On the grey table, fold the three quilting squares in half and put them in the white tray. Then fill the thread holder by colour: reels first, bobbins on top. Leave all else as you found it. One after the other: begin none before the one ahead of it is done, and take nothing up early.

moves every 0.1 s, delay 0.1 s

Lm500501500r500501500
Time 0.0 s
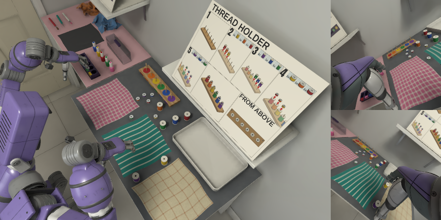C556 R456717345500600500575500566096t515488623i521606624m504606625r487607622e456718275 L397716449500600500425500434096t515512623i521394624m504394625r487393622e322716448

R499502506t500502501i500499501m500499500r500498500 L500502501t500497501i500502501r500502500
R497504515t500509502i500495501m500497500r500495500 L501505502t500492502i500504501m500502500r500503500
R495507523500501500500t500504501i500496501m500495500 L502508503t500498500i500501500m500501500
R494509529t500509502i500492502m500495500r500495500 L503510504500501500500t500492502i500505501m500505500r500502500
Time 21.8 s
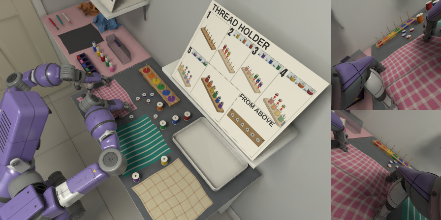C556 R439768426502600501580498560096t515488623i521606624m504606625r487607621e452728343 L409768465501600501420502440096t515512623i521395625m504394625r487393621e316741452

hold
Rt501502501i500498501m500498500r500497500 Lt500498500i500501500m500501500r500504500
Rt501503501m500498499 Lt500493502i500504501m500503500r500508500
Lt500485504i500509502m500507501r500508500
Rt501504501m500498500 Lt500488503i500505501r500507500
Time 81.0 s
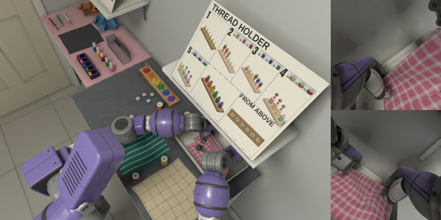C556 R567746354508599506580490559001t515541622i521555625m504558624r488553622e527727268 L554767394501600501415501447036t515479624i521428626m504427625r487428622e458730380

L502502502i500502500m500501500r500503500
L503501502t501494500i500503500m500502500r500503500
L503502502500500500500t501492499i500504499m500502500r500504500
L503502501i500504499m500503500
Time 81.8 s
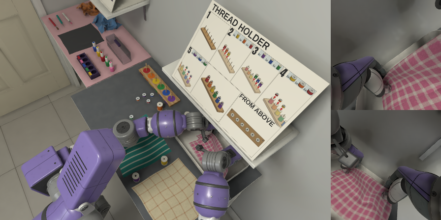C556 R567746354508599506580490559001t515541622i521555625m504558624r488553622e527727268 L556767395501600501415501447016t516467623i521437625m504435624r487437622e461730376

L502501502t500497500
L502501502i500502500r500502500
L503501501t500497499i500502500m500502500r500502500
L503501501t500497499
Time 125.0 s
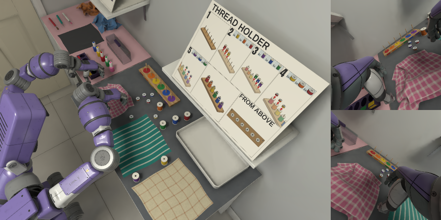C556 R439749427504600503582495557057t515511625i521583625m504583625r488583621e445722343 L408749469504600503419505442060t515491625i521417626m504416625r488415622e318734451

R492509497499504501500t500502500i500497500m500497500r500497500 L498508498499504501500t500502500i500497500m500498500r500499500
R491510496499504501500t500504500m500498500r500498500 L498509498500504500500
R491510496499504501500t500501500 L497510498500504500500
R491510496500505501500t500502500i500499500r500499500e498498502 L497511498499504501500
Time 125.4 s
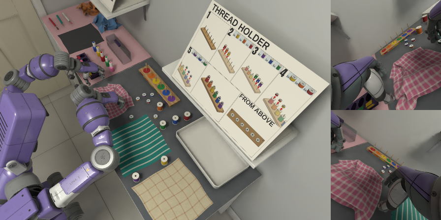C556 R435753425503600502585497553051t515515625i521580625m504581625r488581621e445723344 L408753468503600502416504446062t515492625i521415626m504415625r488414622e317735451

R490511496499505501500t500506500i500496500m500498500r500498500e498494500 L498511498499504501500
R492511496499504500500t499500500i500499500m500499500 L498511499499504501500
R492512496499504501500t500504500i500497500m500498500r500498500 L498511499500504501500
R493511497500503501500t500498500i500499500m500498500 L498510499500503500500
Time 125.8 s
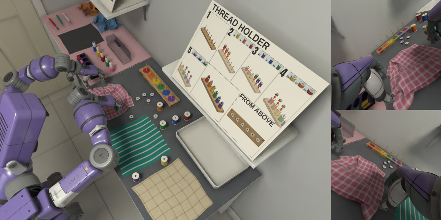C556 R432758424502600501588498547046t515518625i521578625m504580625r488579621e444722345 L407757467502600501412502452062t515492625i521415626m504415625r488414622e315737451

R494511498500502501500m500498500 L499511498500502500500
R496510499500502500500e499500501 L499510499
R498509499e499497500 L499509500500501501500
R499508499e500495498 L499509500
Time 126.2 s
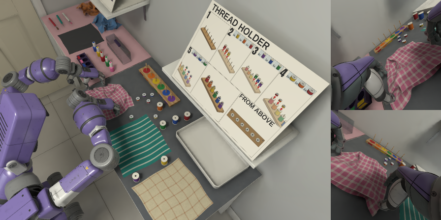C556 R429762423501600501590498544046t515517625i521577625m504578625r488578622e444724346 L406762467502600501411502454062t515492625i521415626m504415625r488414622e313739451

R500509500e500499500 L501510500
R500508500e501501499 L501509500
R500508500 L500509500
R500506500 L499508500
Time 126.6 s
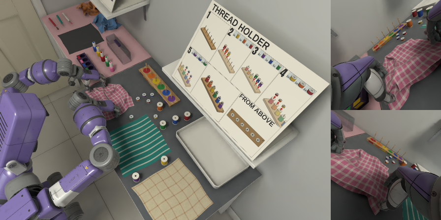C556 R429766423502600501590498544046t515516625i521577625m504578625r488578622e444723345 L406765467501600501411502455062t515492625i521415626m504415625r488414622e312740451

R500506500 L500507500
R500504500 L500504500
R500503500 L500503500
L500502500
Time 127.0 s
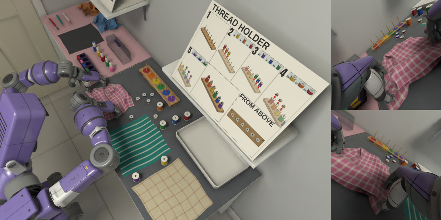C556 R429767423501600501590498544046t515517624i521577625m504578625r488578622e444724345 L406768467501600501411502455062t515492625i521415626m504415625r488414622e312741451

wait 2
Rr500499500 Lt500501500i500499500m500499500r500499500
Rt500501500m500499500 Lt500502500
R501503500t500502500i500498500m500498500r500498500 Lt500504500i500498500m500497500r500498500
Rt500503500m500499500r500495500 L499502499t500504499m500498500r500498500
R502503501t501508499i500495499m500498499r500495500 L498502499t500505499i500498500m500498500r500498500
R503503501t501510499r500496500 L498502499t500507499i500497500m500497500r500497500
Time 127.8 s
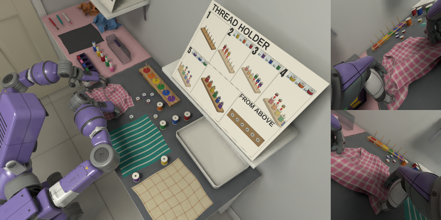C556 R429768423501600501590499544044t515517624i521575625m504576625r488574622e444724345 L406768466501600501411502455065t515492624i521413626m504412625r488412622e312741451

R503503501i500496500m500498500 L498502499i500498500m500499500r500499500
R503502501t500508499m500498500r500498500 L497501499t501510500i500496500m500496500r500495500
R504502502t500509499i500498500m500498500r500498500 L497501499t501508500i500498500m500498500r500498500
R505502502i500497500m500498500r500497500 L497501499500500499500t501512500i500494500m500494500r500494500
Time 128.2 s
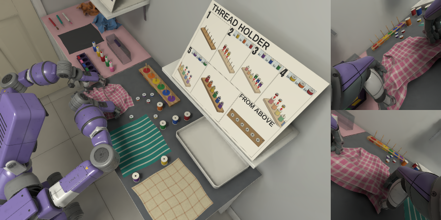C556 R430768423501600501590499544036t515521624i521571625m504574625r488571622e444724345 L405768466501600501411501455075t515499624i521409626m504409625r487408622e311741451

R505502502t501508499m500497500 L497501499t501507500i500497500m500497500r500498500
R505502502i500498500r500498500 L496502499t501511499i500494500m500493500r500493500
R505502502t501507499i500498499m500497500r500498500 L497502498t500508498r500495500
R504502502t500507499i500497499r500497500 L497502498t500511497i500494500m500494500r500494500
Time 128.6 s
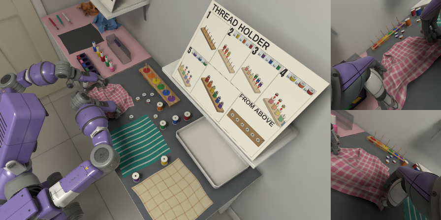C556 R431768424501600501590499544029t515525624i521568625m504571625r488568621e444724345 L403768465502600501411502455089t516507624i521403626m504403625r487402622e309741450

R504502502m500498500 L497501499
R504502502t500506499 L497501499t500507497i500496499m500494500r500495500
R504502501t501506499i500499500m500499500r500499500 Lt500502499i500499500m500496500r500498500
R504502501i500499500m500499500r500499500 L499501500t500498501i500497499m500494500r500497500
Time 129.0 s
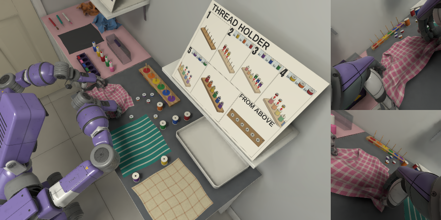C556 R432768424501600501590499544023t515528623i521565624m504568625r488565621e444724345 L402768464502600501411502455096t516517621i521397625m504397625r487396622e307741450

R504502501i500499500m500499500r500499500 L499501500t500494503i500499500m500498500r500500499
R504501501t500505499i500499500m500498500r500498500 L499500499t500496501i500498499m500496499r500497500
Ri500499500 Lt500497501m500499500r500498500
R502501501t500504499i500498500 L500501500m500501500
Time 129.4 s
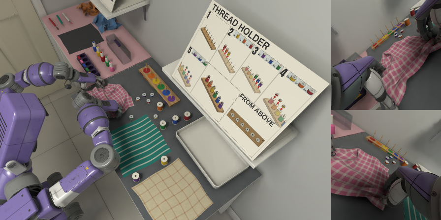C556 R433768425501600501590499544020t516531623i521564624m504567625r488564621e445725345 L401768464502600501411502455096t515514622i521396625m504393625r487395621e307741450

Rm500499500r500499500 Lt500498501
R501501501t500503500 Lt500497501m500501500
Ri500499500m500499500r500499500
Rt500503500i500499500r500499500
Rt500504499i500498500m500498500r500498500
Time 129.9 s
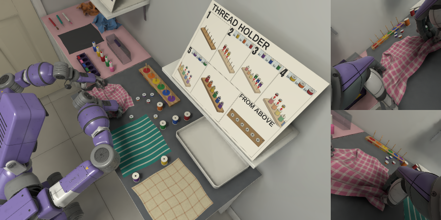C556 R434768425501600501590498544015t515533623i521562624m504565624r488562621e445725345 L401768464502600501411502455096t515513623i521398626m504394625r487393622e307741450

hold
Lt499497501
Rt500503499i500499500m500499500r500499500 Li500495498
hold
hold
